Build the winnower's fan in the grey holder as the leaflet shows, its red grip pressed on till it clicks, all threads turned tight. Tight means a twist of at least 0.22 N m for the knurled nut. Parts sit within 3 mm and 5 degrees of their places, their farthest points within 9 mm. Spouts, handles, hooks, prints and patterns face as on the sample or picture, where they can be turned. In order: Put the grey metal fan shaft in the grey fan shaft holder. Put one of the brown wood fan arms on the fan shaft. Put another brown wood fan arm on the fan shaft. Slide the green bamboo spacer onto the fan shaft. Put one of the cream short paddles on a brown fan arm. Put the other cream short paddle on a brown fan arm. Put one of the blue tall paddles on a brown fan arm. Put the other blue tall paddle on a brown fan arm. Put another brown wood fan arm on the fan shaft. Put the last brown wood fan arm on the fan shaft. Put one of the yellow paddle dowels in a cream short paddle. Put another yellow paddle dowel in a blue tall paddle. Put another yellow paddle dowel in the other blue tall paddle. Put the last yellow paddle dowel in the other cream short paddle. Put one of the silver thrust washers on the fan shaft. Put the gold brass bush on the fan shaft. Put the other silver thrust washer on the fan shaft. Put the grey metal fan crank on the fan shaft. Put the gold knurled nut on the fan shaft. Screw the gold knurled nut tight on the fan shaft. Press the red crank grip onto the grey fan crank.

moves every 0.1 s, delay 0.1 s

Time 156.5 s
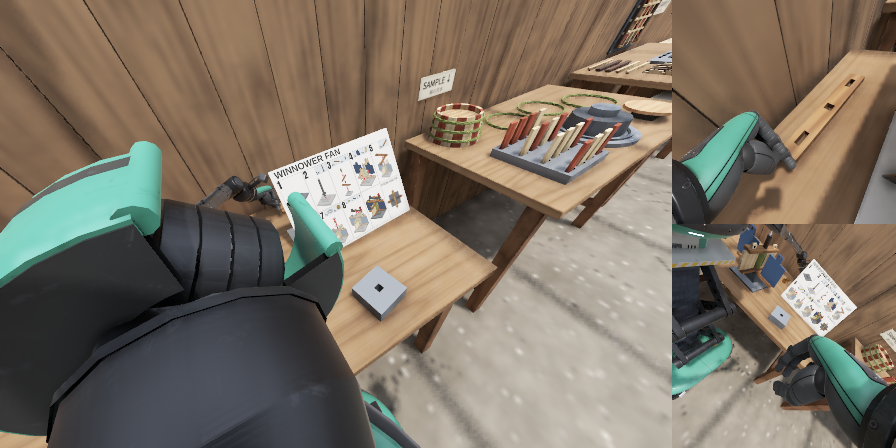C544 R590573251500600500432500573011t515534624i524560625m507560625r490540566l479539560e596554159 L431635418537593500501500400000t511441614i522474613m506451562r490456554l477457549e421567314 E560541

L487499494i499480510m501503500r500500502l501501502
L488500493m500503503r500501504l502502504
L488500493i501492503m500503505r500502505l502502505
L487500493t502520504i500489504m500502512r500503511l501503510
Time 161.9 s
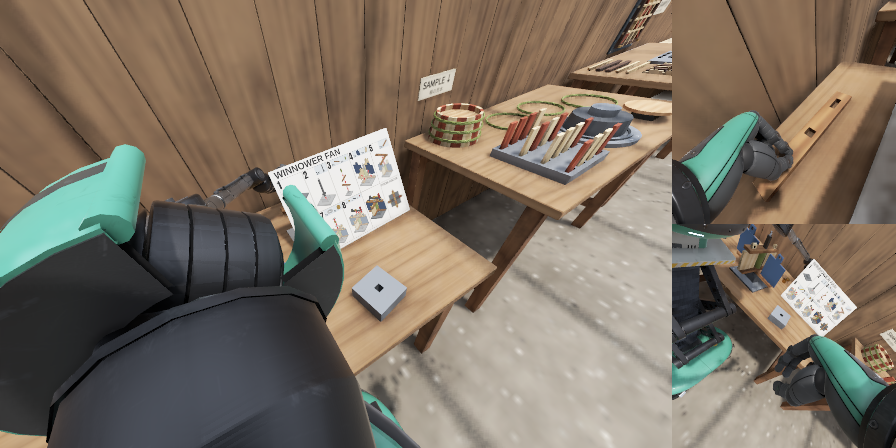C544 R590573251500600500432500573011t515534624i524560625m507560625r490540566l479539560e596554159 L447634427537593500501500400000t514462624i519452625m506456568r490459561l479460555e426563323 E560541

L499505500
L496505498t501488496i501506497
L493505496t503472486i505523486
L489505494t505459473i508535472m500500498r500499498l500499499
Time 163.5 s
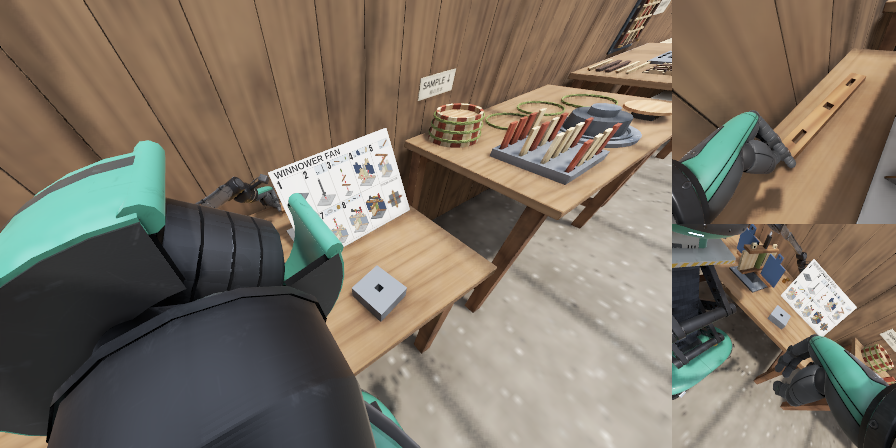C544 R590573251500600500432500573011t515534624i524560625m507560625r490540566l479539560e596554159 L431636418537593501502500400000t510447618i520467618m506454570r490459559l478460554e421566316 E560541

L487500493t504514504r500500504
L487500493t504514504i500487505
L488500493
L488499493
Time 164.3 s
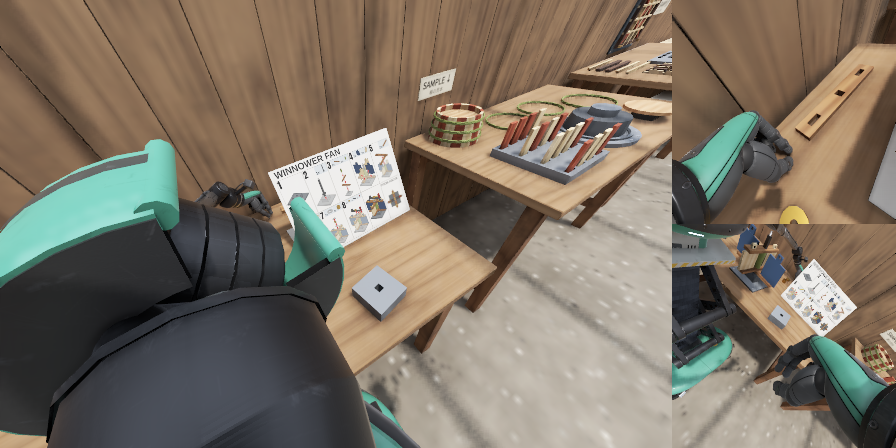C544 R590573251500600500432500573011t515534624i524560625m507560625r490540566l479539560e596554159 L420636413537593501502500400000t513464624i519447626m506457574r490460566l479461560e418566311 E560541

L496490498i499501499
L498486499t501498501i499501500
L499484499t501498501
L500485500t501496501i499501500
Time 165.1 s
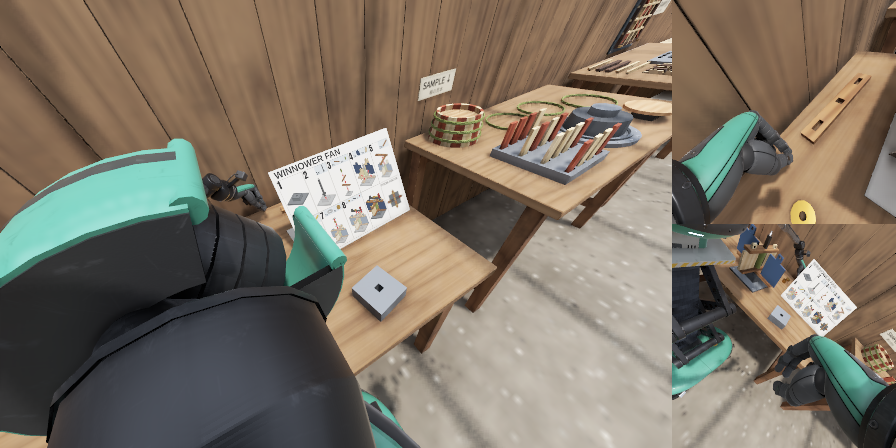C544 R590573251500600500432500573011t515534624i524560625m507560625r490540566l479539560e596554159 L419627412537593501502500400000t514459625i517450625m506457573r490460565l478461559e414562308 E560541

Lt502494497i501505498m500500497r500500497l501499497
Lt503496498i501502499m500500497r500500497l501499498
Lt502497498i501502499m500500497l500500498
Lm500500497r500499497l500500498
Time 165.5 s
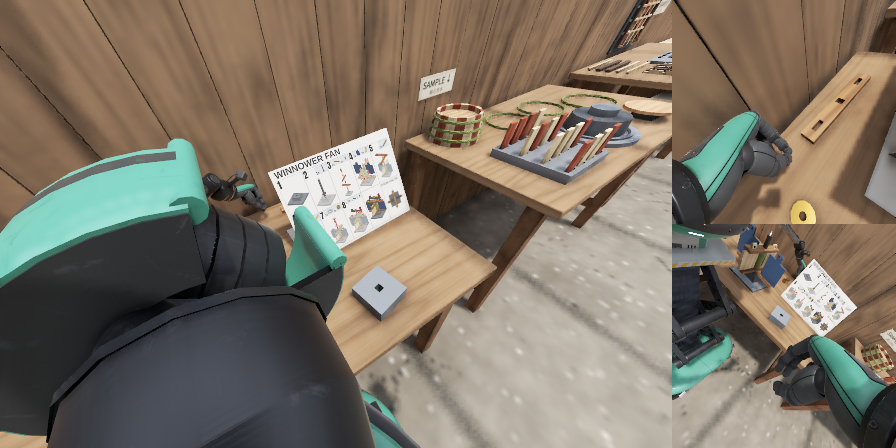C544 R590573251500600500432500573011t515534624i524560625m507560625r490540566l479539560e596554159 L419627412537593501502500400000t513459624i518449625m506456569r490460561l479460555e414562308 E560541

Lt501497499r500499498
L500500499r500499499
L501500496i500503499m500500501r500499501l500500501
L502500491500501500500
L503500487500505502500r500500501
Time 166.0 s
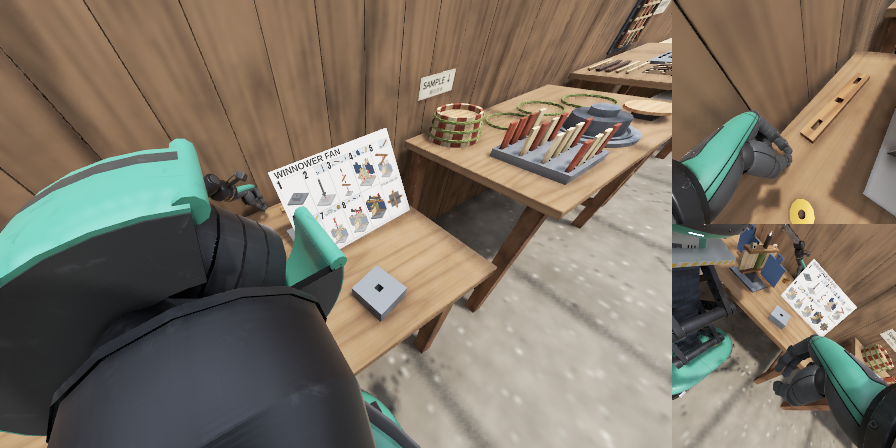C544 R590573251500600500432500573011t515534624i524560625m507560625r490540566l479539560e596554159 L419627411537593501502500400000t513459623i518449625m506456567r490459560l478460554e414562307 E560541

L504499484500509505500
L504497482500513507500
L505494481500515508500
L505489483501516509500
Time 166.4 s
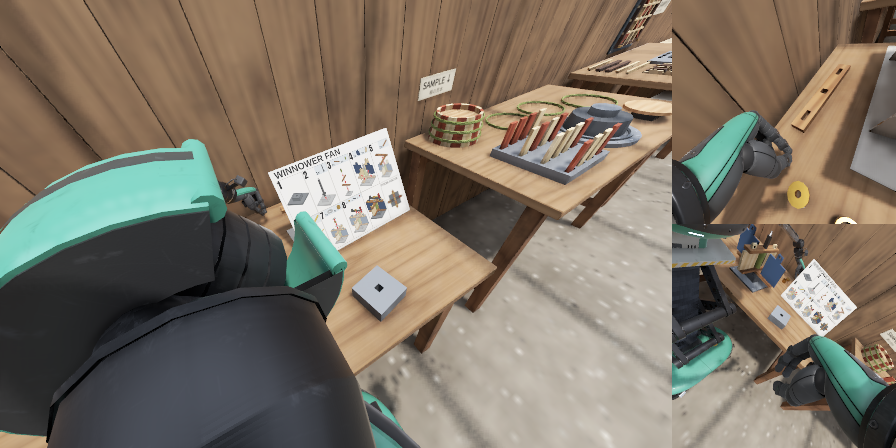C544 R590573251500600500432500573011t515534624i524560625m507560625r490540566l479539560e596554159 L420627404530595496488500401000t513459623i518449625m506456568r490459561l478460555e411562303 E560541

L506485488501516509500
L507485497501516509500
L508486506502517509500
L508490513503517509500
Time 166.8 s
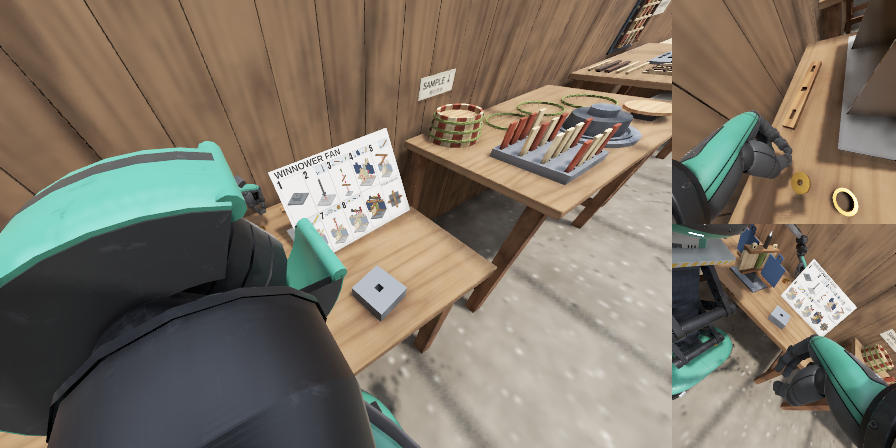C543 R590573251500600500432500573011t515534624i524560625m507560625r490540566l479539560e596554159 L422621401515599493466499406000t513459623i518449625m506456568r490459561l478460555e408558301 E560541

L508494516503517508500
L508498517504516508500
L509501517505516508500
L509504516505516508500
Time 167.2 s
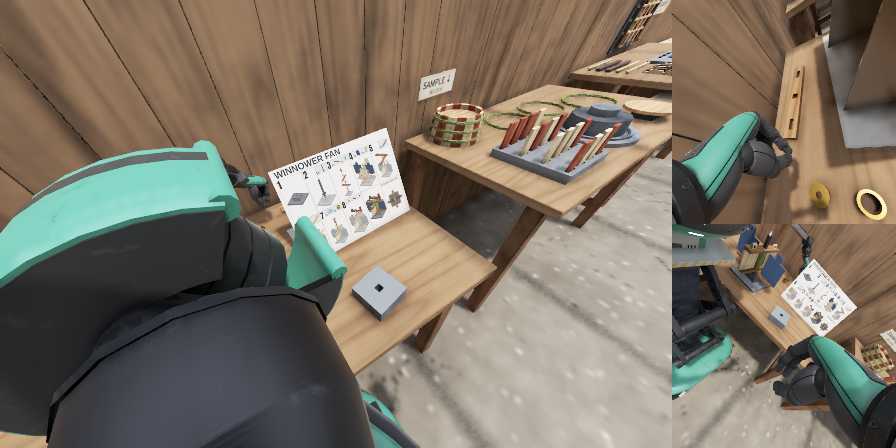C544 R590573251500600500432500573011t515534624i524560625m507560625r490540566l479539560e596554159 L425619407502600496445498417000t513459623i518449625m506456568r490459561l478460555e411556308 E560541

L509505516505517508500
L509506515506517507500
L510507514507516507500
L511508513507516507500
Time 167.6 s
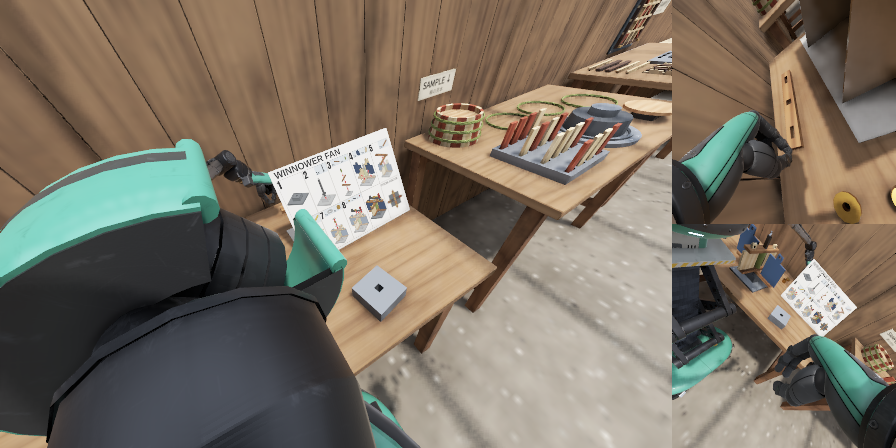C544 R590573251500600500432500573011t515534624i524560625m507560625r490540566l479539560e596554159 L428622414491600504427497432000t513459623i518449625m506456568r490459561l478460555e416556316 E560541

L511509513507516506500
L512509513507516505500
L513510512507516505500
L513508511507514504500
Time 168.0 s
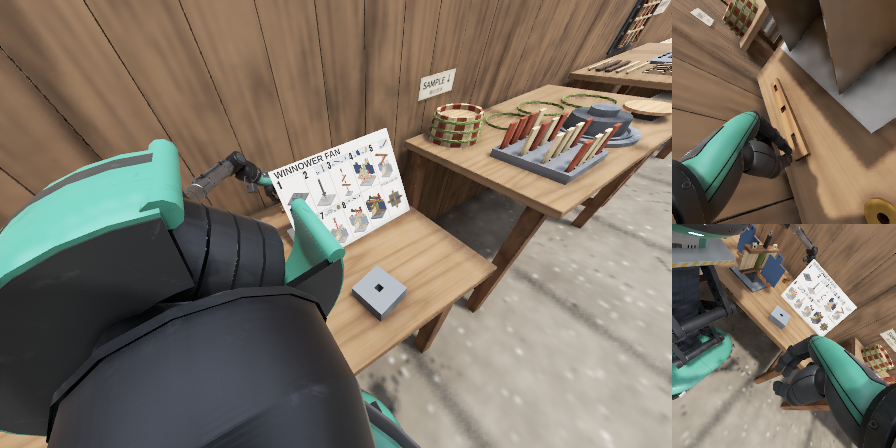C544 R590573251500600500432500573011t515534624i524560625m507560625r490540566l479539560e596554159 L433626420485598517413495450000t513459623i518449625m506456568r490459561l478460555e421557322 E560541

L512505509506511503500
L510502507504507502500
L507501504503505501500
L503501502
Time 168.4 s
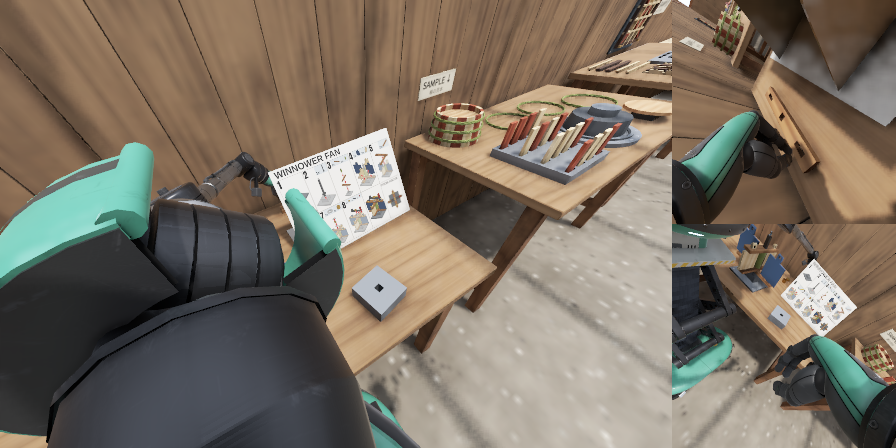C544 R590573251500600500432500573011t515534624i524560625m507560625r490540566l479539560e596554159 L438628424484595526407495463000t513459623i518449625m506456568r490459561l478460555e426559326 E560541

L501500501501501500500
Lt501497499
hold
Li501502499
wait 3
L501505500i500503499
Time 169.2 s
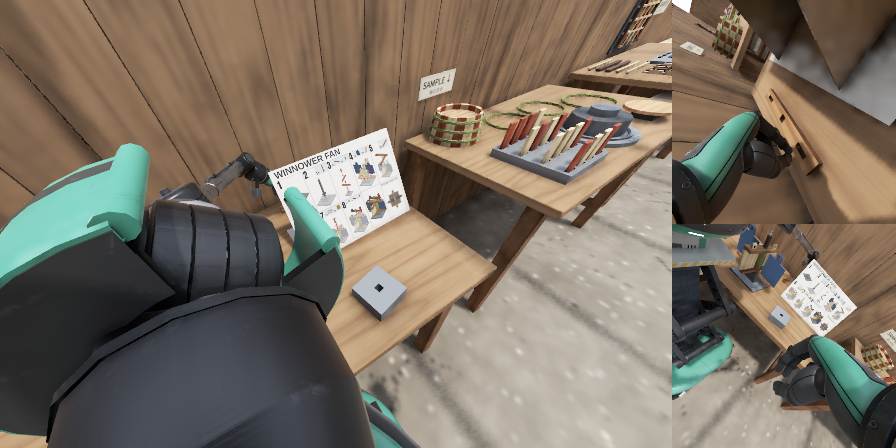C544 R590573251500600500432500573011t515534624i524560625m507560625r490540566l479539560e596554159 L438628424485595527407495464000t513459623i519448625m506456568r490459561l478460555e426559326 E560541

L503509500500501501500
L504512501
L504513501
L502511501
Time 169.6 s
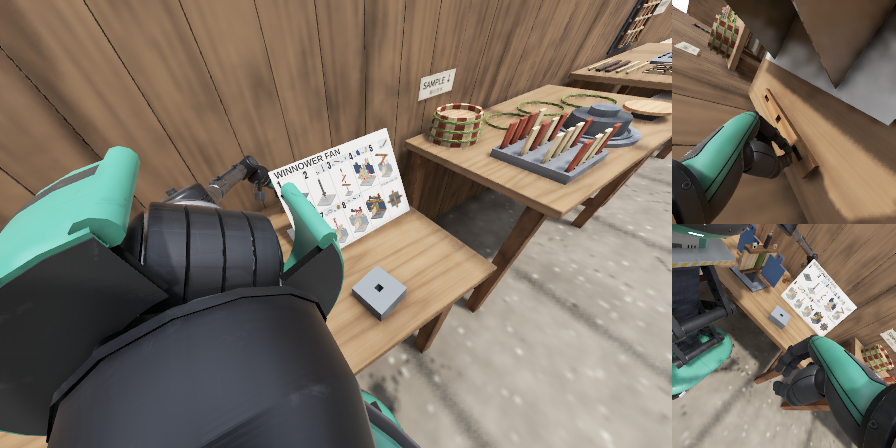C544 R590573251500600500432500573011t515534624i524560625m507560625r490540566l479539560e596554159 L439632424484595527406494465000t513459623i519448625m506456568r490459561l478460555e428560327 E560541

L501507500
L500505500t501497499
L500505499
L500504500
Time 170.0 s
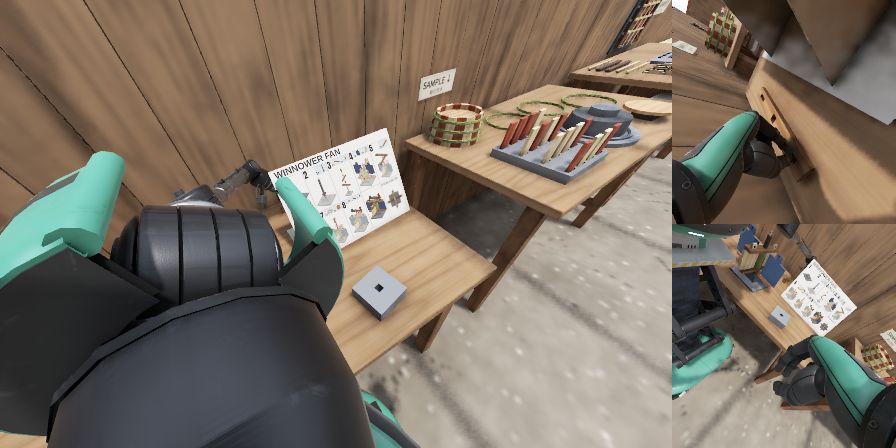C544 R590573251500600500432500573011t515534624i524560625m507560625r490540566l479539560e596554159 L440635425484595527406494465000t513459623i519449625m506456568r490459561l478460555e430562328 E560541

L499504499
Lt502489496i501510496
Lt504472487i504527486
Lt508458474i508541471m500499499r500499498l501500499
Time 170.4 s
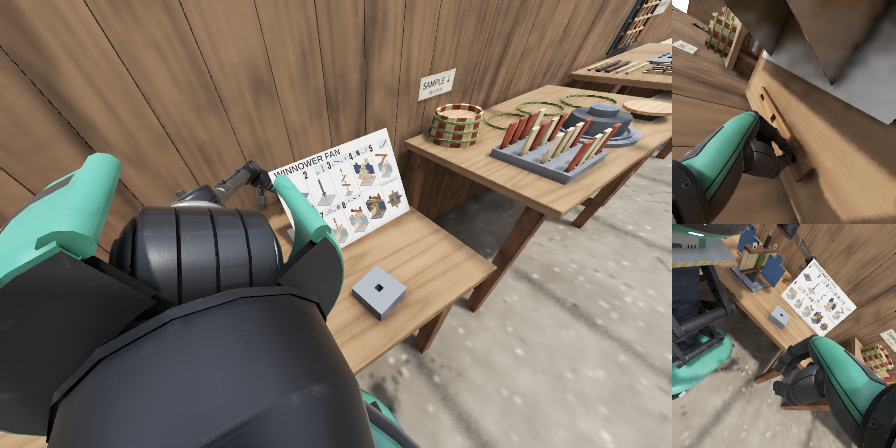C543 R590573251500600500432500573011t515534624i524560625m507560625r490540566l479539560e596554159 L440636425484595528406495465000t513458623i519450625m506456568r490459561l478460555e431562328 E560541

Lt509458473i509542469m501500497r500499497l501499498
Lt512463475i509537471
L501500501t511475483i505518485m500500498r500499497l500499498
Lt511478486i502508494
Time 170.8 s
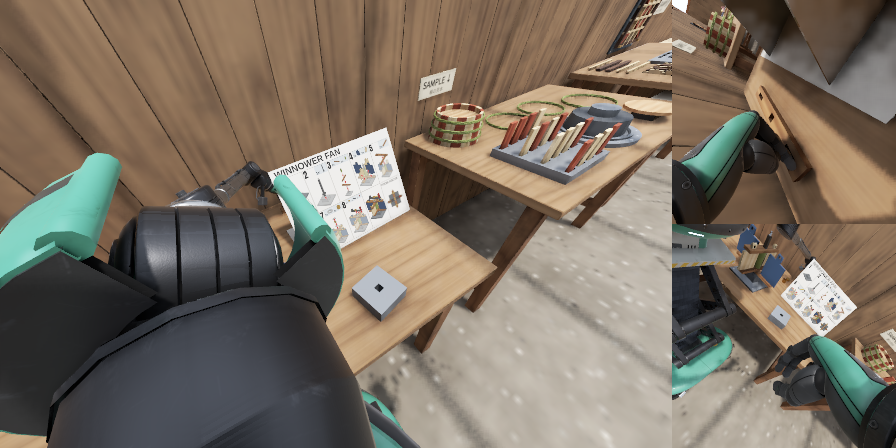C544 R590573251500600500432500573011t515534624i524560625m507560625r490540566l479539560e596554159 L440637424484595527406494465000t509440614i522477610m506453566r490458558l479459553e431562328 E560541

L500499500i502509493m500501499l500500499
Lt510479487i503512489m500501499l500500499
Lt509480487i503514487
L499499499t507485490i503509492m500501500
L497497498t503503500i499488506m500502501r499500503l500501501
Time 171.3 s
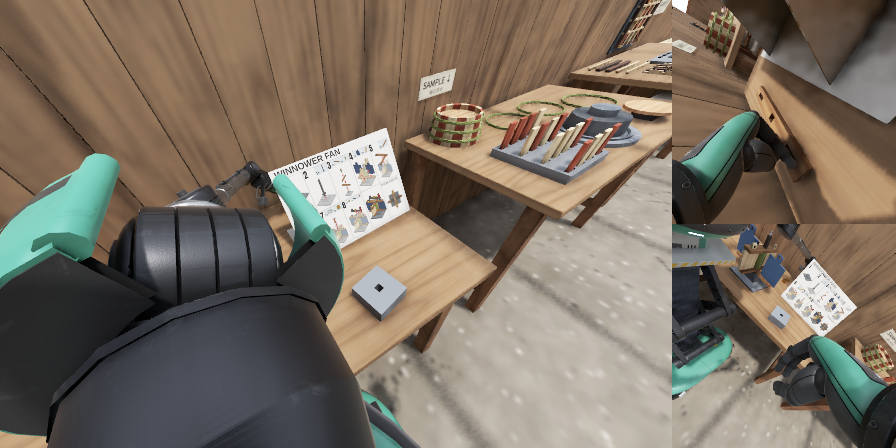C544 R590573251500600500432500573011t515534624i524560625m507560625r490540566l479539560e596554159 L440637425484595527406494465000t511438614i522475612m506450566r490457556l478458551e431562328 E560541

L496495497t498527508i496468513m500504504r500503506l501502506
L494493497t503536509i501459515m500506508r500502505l500502505
L494493496t503535508i499464510l500501503
L495495497i496478503r500500502l500500502
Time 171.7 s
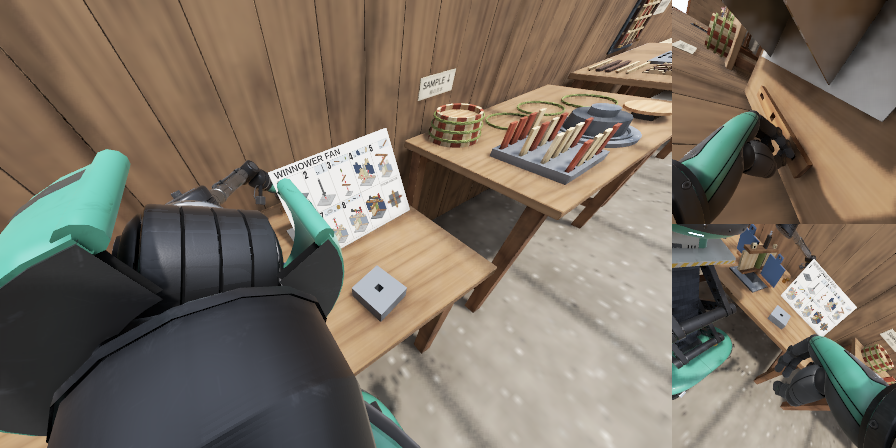C544 R590573251500600500432500573011t515534624i524560625m507560625r490540566l479539560e596554159 L438635424484595527406494465000t510458620i521450623m506455571r490460561l478461556e429562327 E560541

L497496498i497492500r500500502
L498497499t501502501i498498500r500500502l501500502
Lr500500502
Lm501500500r500500502l500500502
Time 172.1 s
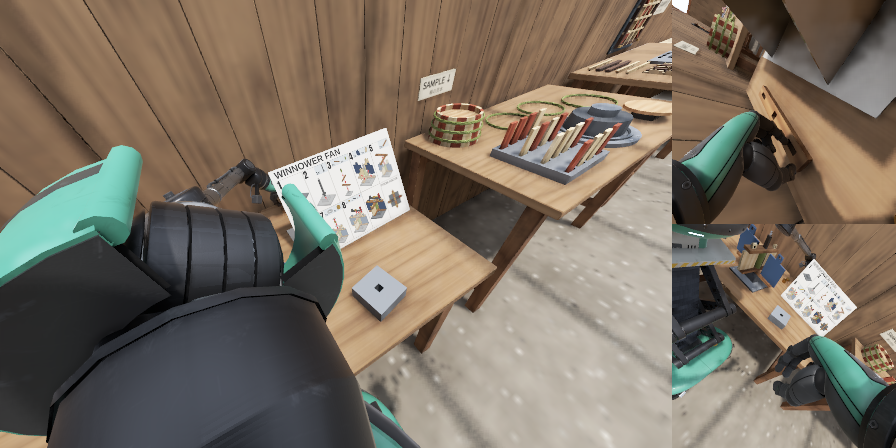C544 R590573251500600500432500573011t515534624i524560625m507560625r490540566l479539560e596554159 L437633423484595527406494465020t514477623i517429626m506456575r490459564l478461558e427561325 E560541

Lt500499500i499501500
Ll500500501
Lt500499500
Lt501499500
hold
L499500499
L496501499
L493503498
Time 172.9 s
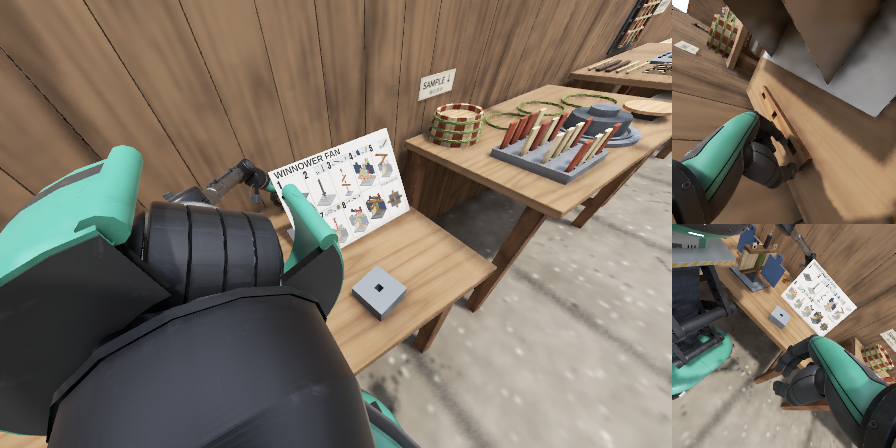C544 R590573251500600500432500573011t515534624i524560625m507560625r490540566l479539560e596554159 L437633423484595527406494465018t515476624i515430626m507456575r490459566l478461560e427561325 E560541

L492503497
L493504497
L496504499
L497504499
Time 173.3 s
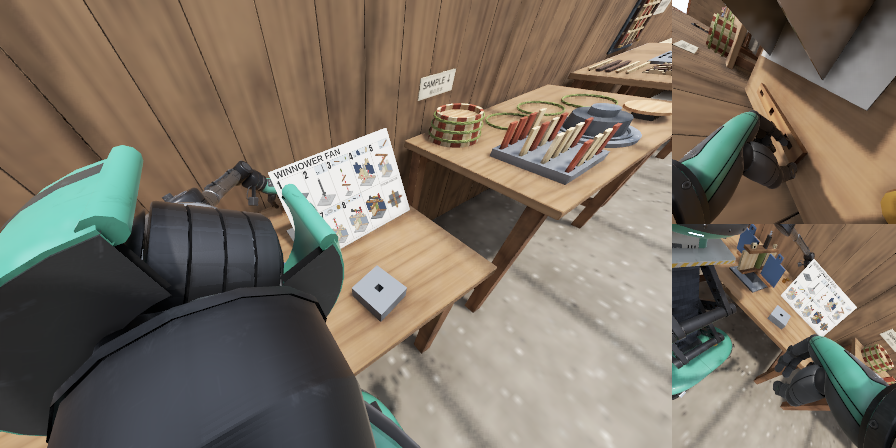C544 R590573251500600500432500573011t515534624i524560625m507560625r490540566l479539560e596554159 L434634422484595527406494465018t515476624i515430626m507456575r490459566l478461560e427562325 E560541

L496503498
L492503496
L489502494i499501499
L488501493
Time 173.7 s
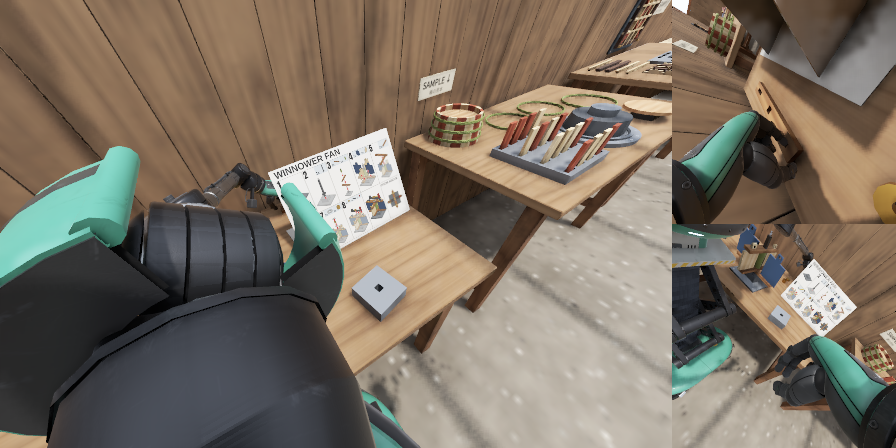C543 R590573251500600500432500573011t515534624i524560625m507560625r490540566l479539560e596554159 L432635421484595528406494465018t515476624i515429626m507456575r490459566l478461560e427562325 E560541

L487500493
L488500493
L488500493i500501500
L488500493i501501500
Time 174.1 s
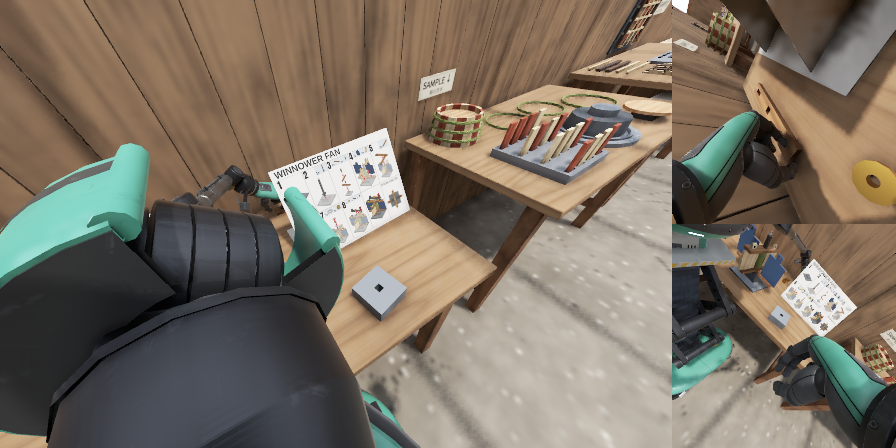C544 R590573251500600500432500573011t515534624i524560625m507560625r490540566l479539560e596554159 L427636418484595527406494465018t515476624i514430625m507456575r490459566l478461560e425562322 E560541

L488500493
L488500494
L487500493i500502499
L487500493
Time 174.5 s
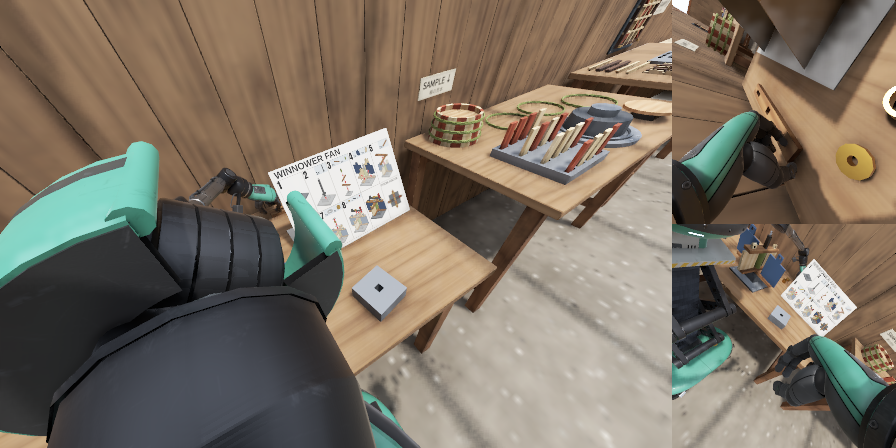C544 R590573251500600500432500573011t515534624i524560625m507560625r490540566l479539560e596554159 L422635415484595528406494465018t515476624i515430625m507456575r490459566l478461560e423563320 E560541

L488500493i500501500
L488500494
L488500494
L488500493
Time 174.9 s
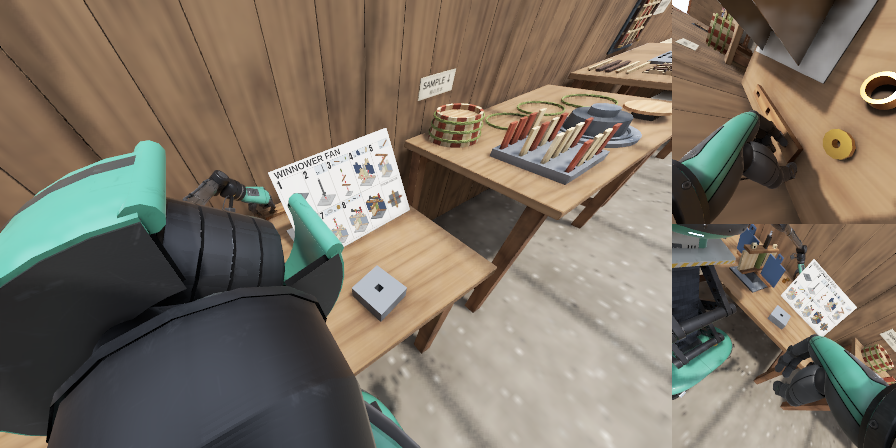C544 R590573251500600500432500573011t515534624i524560625m507560625r490540566l479539560e596554159 L417635413484595528406494465017t515476624i515431625m507456575r490459566l478461560e421563318 E560541

L488500493
L488500493
L488500493
L489499494
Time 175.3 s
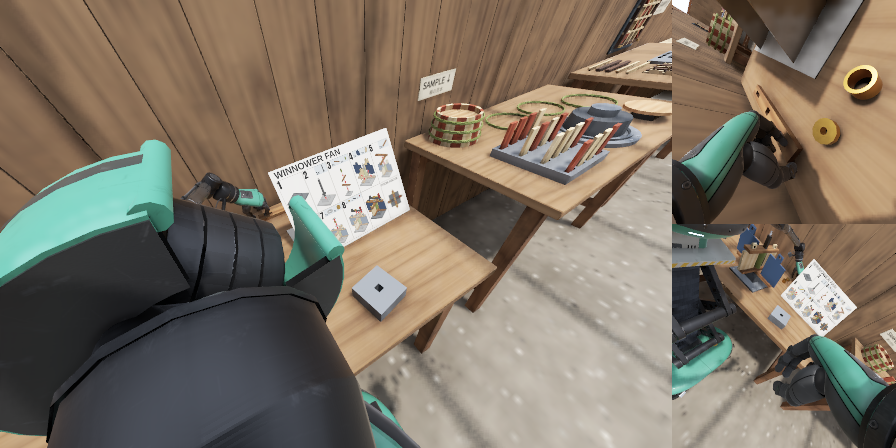C544 R590573251500600500432500573011t515534624i524560625m507560625r490540566l479539560e596554159 L412635410484595527407494465017t515476624i515431625m507456575r490459566l478461560e420563317 E560541

L492496496
L495491498
L498486499i499499500
L500484499
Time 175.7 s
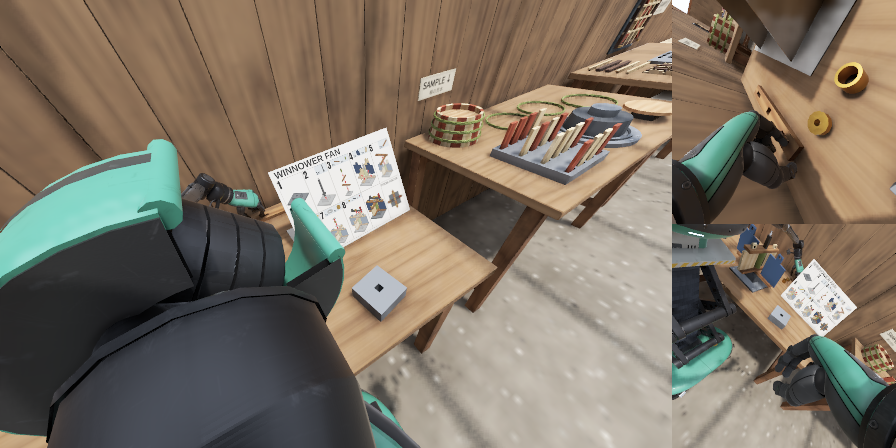C544 R590573251500600500432500573011t515534624i524560625m507560625r490540566l479539560e596554159 L408634408484595527407494465017t515476624i515431625m507456575r490459566l478461560e418562315 E560541

L501486500
L500491500
L500496500
L500498500
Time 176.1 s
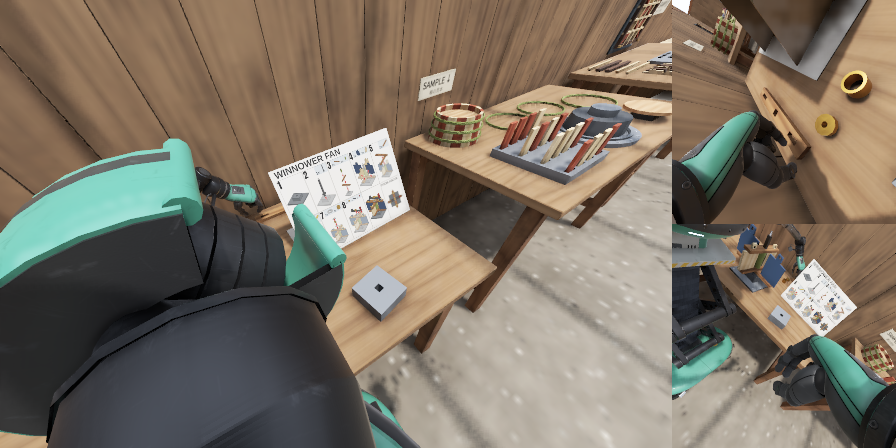C543 R590573251500600500432500573011t515534624i524560625m507560625r490540566l479539560e596554159 L408628408484595527407494465018t515476624i515431625m507456575r490459566l478461560e416560313 E560541

hold
hold
hold
R502498496 L504498498e495495497
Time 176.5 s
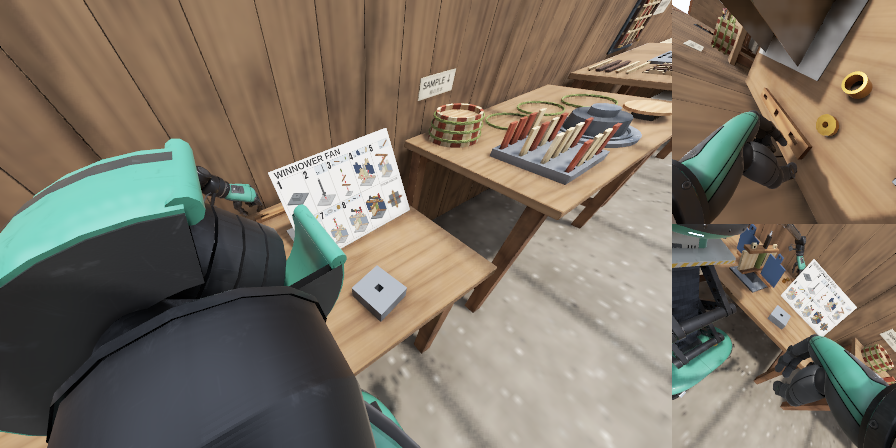C544 R590573251500600500432500573011t515534624i524560625m507560625r490540566l479539560e596554159 L408628408484595527407494465018t515476624i515431625m507456575r490459566l478461560e416560313 E560541

R504496492 L510494496e492496492
R509493485 L517486494499500500500e489494487
R513489478 L524476494499499499500
R518486469 L529466496498499499500
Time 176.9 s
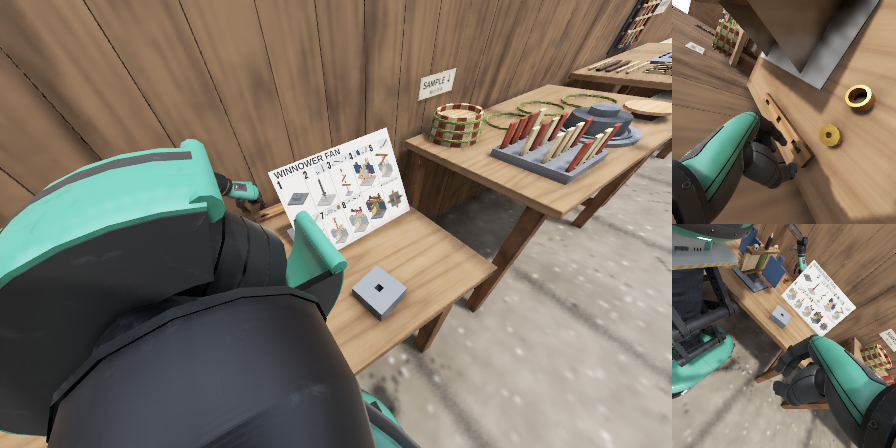C544 R593571247500600500432500573011t515534624i524560625m507560625r490540566l479539560e595552157 L413624406484595527407494465018t515476624i515431625m507456575r490459566l478461560e413558310 E560541

R520483465 L532457499
R519485467 L533453502498500499500
R516488473 L531452503498500498500
R511491482 L530452504498500498500
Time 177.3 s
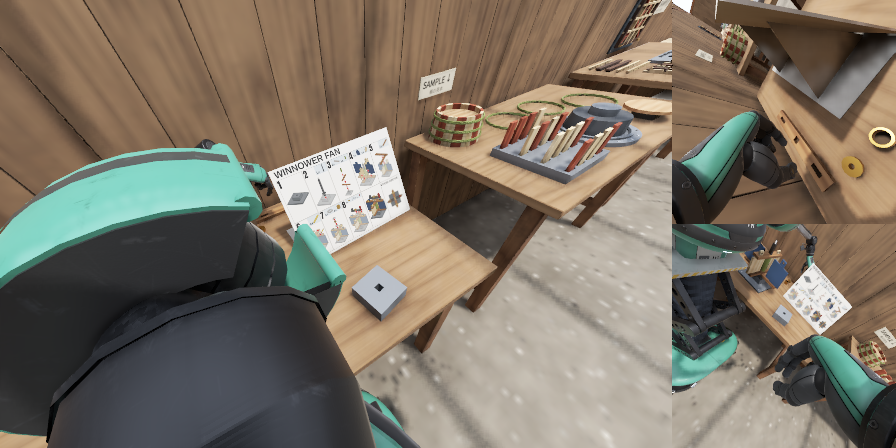C544 R600564234500600500432500573011t515534624i524560625m507560625r490540566l479539560e593549148 L426606406485596525407494464018t515476624i515431625m507456575r490459566l478461560e409551307 E560541

R507494489 L529451503498499498500
R503497495 L530451503498499499500
L531451502498499499500
L532453499497499498500
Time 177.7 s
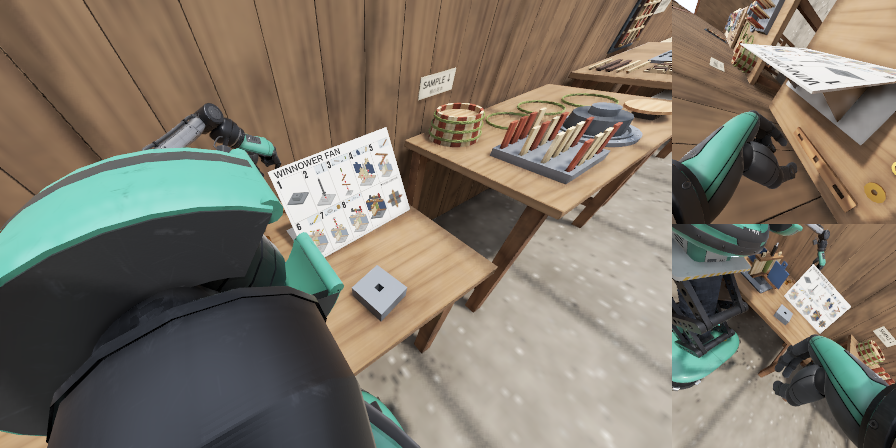C544 R603562229500600500432500573011t515534624i524560625m507560625r490540566l479539560e591547145 L438586408486597522407495463018t515476624i515431625m507456575r490459566l478461560e408544309 E560541

L534454496
L537458492498500498500
L540463487498499499500
L542470480497499499500e503497505
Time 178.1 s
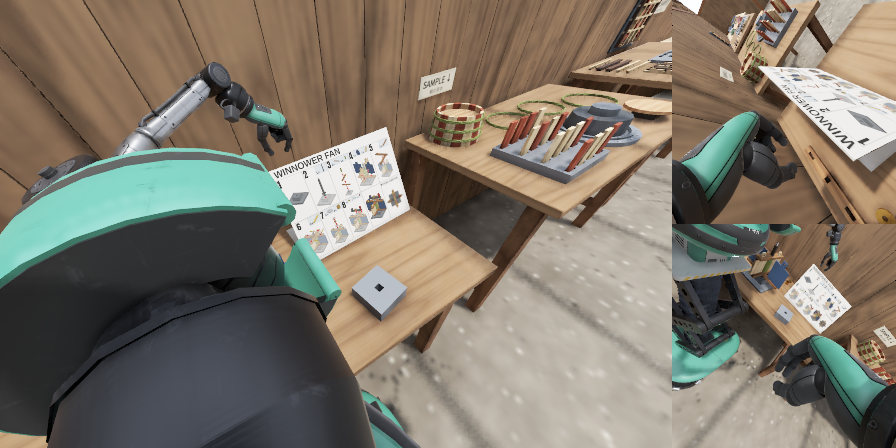C544 R603562229500600500432500573011t515534624i524560625m507560625r490540566l479539560e591547145 L453568405489598519407497462018t515476624i515431625m507456575r490459566l478461560e410538313 E560541

L544478475497499498500
L546486471
L546493467497500498500
L545499465497499498500
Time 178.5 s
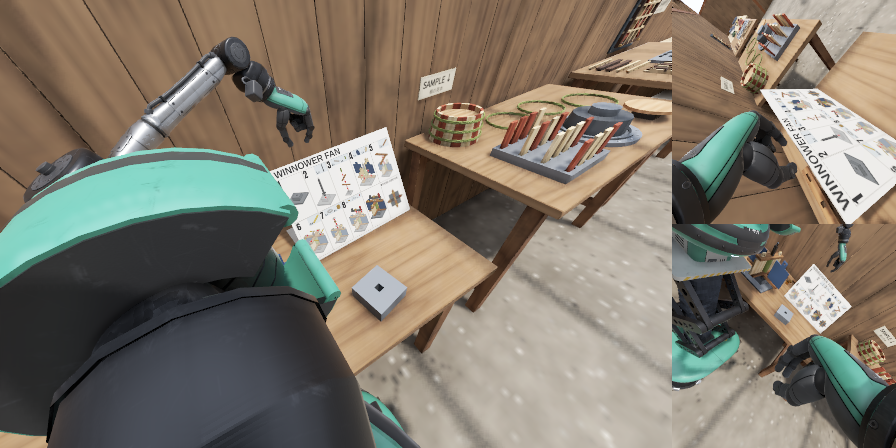C544 R603562229500600500432500573011t515534624i524560625m507560625r490540566l479539560e591547145 L471560395490598516408497461018t515476624i515431625m507456575r490459566l478461560e411537315 E560541

L544503465497499498500
L543506464497499498500e501500502
L543507464e503500504
Re500498499 L543508464498499498500e504498506
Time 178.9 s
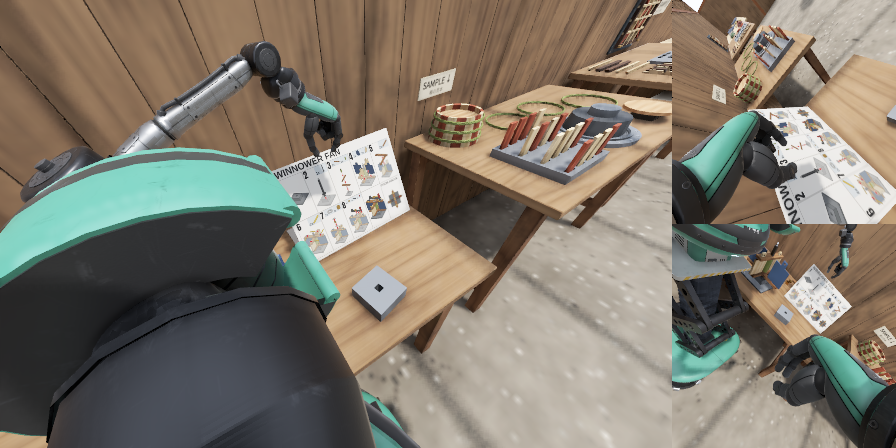C543 R603563229500600500432500573011t515534624i524560625m507560625r490540566l479539560e591548145 L490562380492599512408498460018t515476624i515431625m507456575r490459566l478461560e411537315 E560541

L543512464497499498500e506499509
L544508464e508496512
L542511464497500498500e511495515
L542511464497499498500e516495519
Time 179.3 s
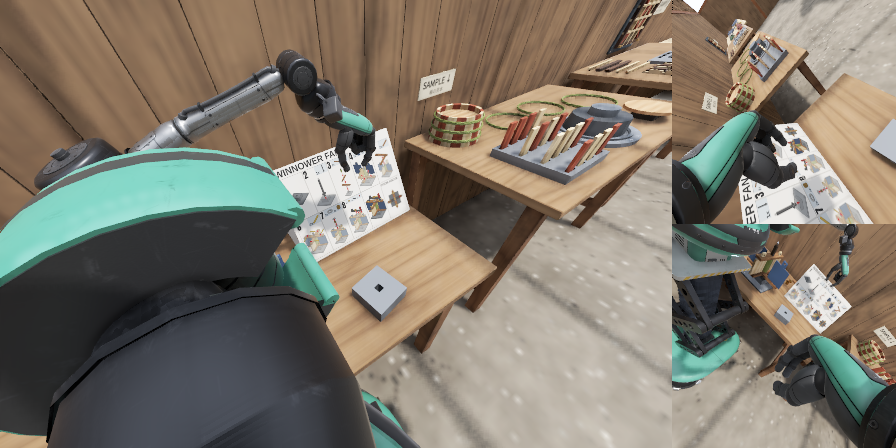C544 R603563229500600500432500573011t515534624i524560625m507560625r490540566l479539560e591546145 L508565365494599509409498459018t515476624i515431625m507456575r490459566l478461560e413535318 E560541

L543510464498499498500e519496522
L544511464498499498500e523496525
L543510464498499498500e528497527
L543510465497499498500
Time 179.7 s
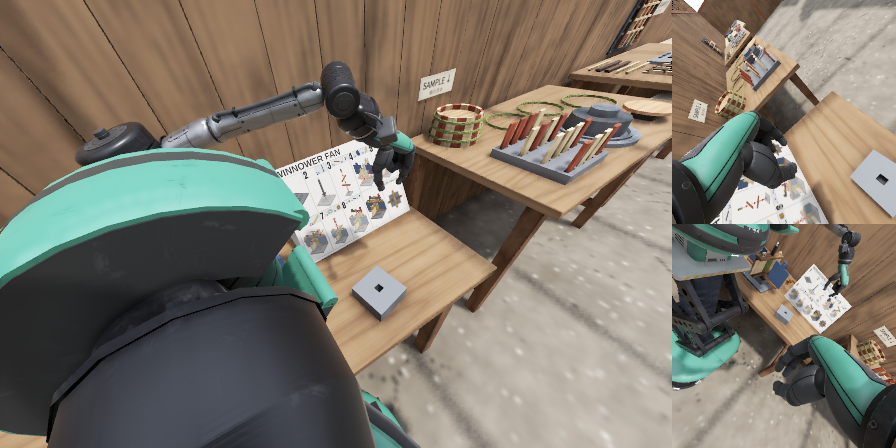C543 R603563229500600500432500573011t515534624i524560625m507560625r490540566l479539560e591547145 L526570350497600505409499458018t515476624i515431625m507456575r490459566l478461560e421533327 E560541

L544509465
L545508465498500498500
L545506465498500498500
L545505466498499498500
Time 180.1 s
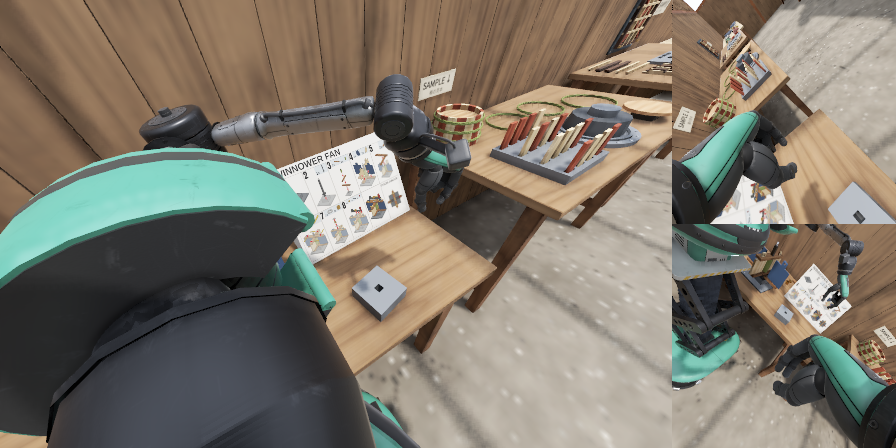C544 R603563229500600500432500573011t515534624i524560625m507560625r490540566l479539560e591547145 L544574336498600502409499458018t515476624i515431625m507456575r490459566l478461560e437532339 E560541

L545503467
L540500471499499499500
L534498477499500499500
L523498484499500499500
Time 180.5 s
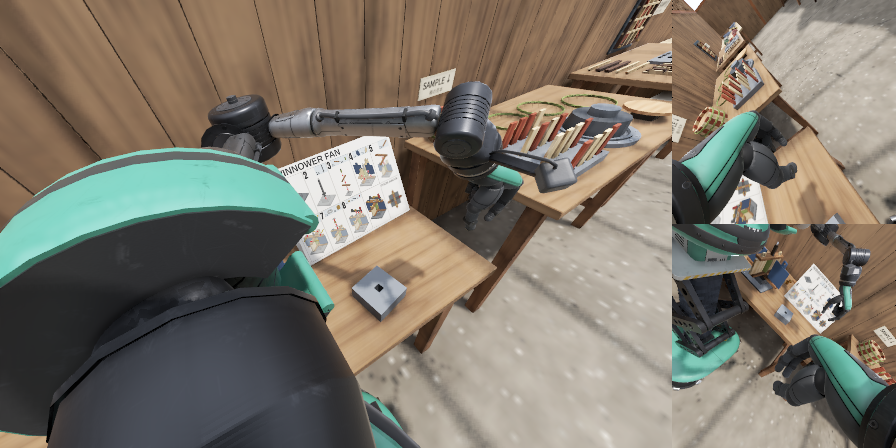C543 R603563229500600500432500573011t515534624i524560625m507560625r490540566l479539560e591547145 L561575323499600500410499457018t515476624i515431625m507456575r490459566l478461560e459532347 E560541

L514497490
L506498496
hold
hold
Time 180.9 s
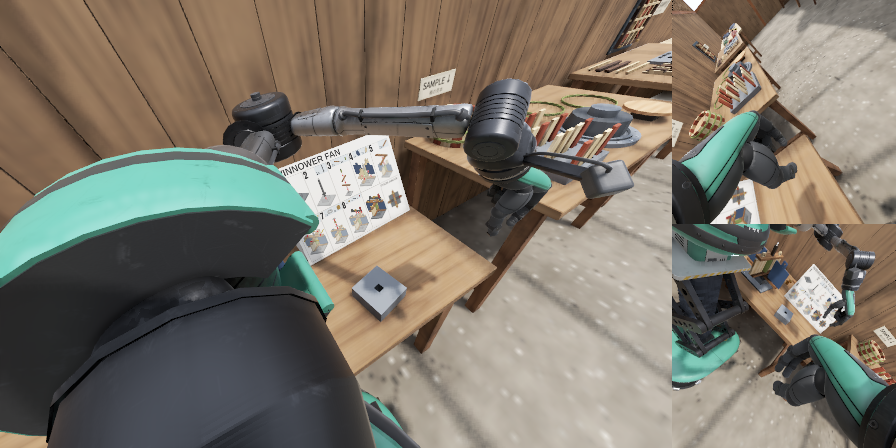C543 R603563229500600500432500573011t515534624i524560625m507560625r490540566l479539560e591547145 L567574320500600499410500457018t515476624i515431625m507456575r490459566l478461560e469533348 E560541

hold
B501499502
B505497508
B510493518
B517489528
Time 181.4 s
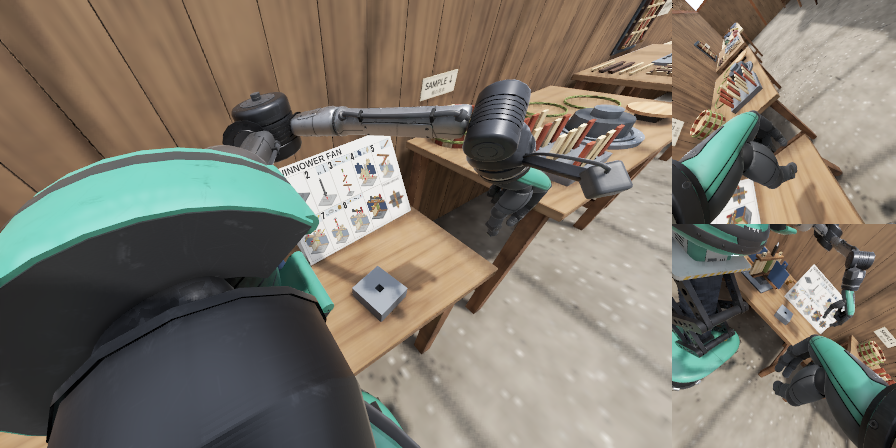C543 R603563229500600500432500573011t515534624i524560625m507560625r490540566l479539560e591547144 L567574320500600500410500457018t515476624i515431625m507456575r490459566l478461560e469533349 E560541

B522486537
L503500500 B528483545
B532480553
B536478559
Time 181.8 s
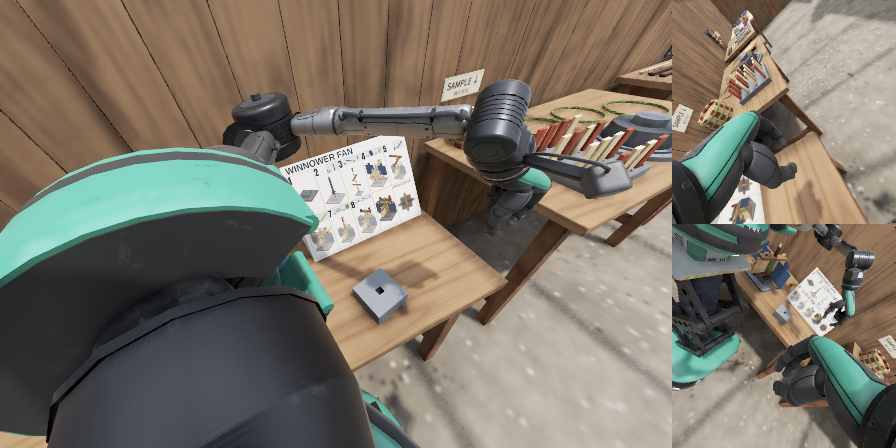C543 R603563229500600500432500573011t515534624i524560625m507560625r490540566l479539560e588547143 L567574320500600500410500457018t515476624i515431625m507456575r490459566l478461560e469533349 E560541

B539477564
B542476569
B544474572
B545474573
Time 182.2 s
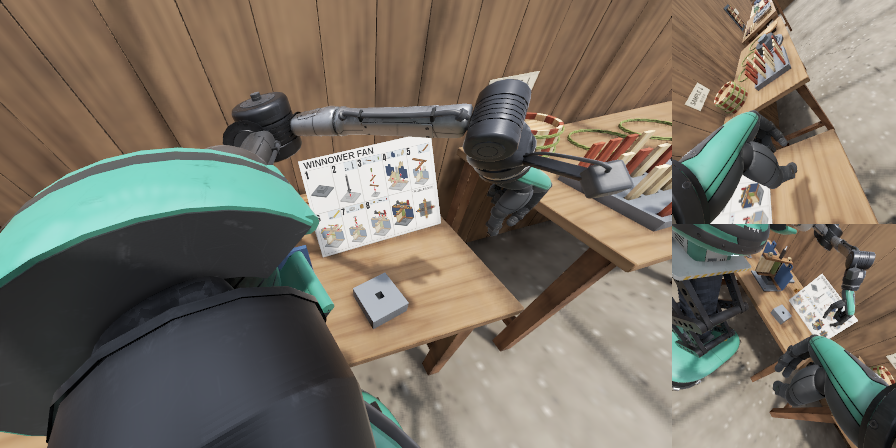C543 R603563229500600500432500573011t515534624i524560625m507560625r490540566l479539560e587547142 L567574320500600500410500457018t515476624i515431625m507456575r490459566l478461560e470533349 E560540

B545474573
B544475572
B542475570
B540476565
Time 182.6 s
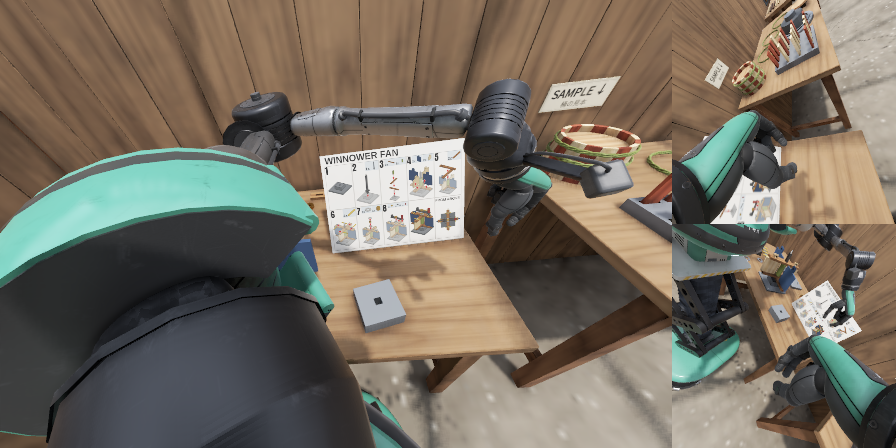C543 R603563229500600500432500573011t515534624i524560625m507560625r490540566l479539560e587547143 L567574320500600500410500457018t515476624i515431625m507456575r490459566l478461560e469533349 E560541

B536478560
B532480554
B528483547
B523486538
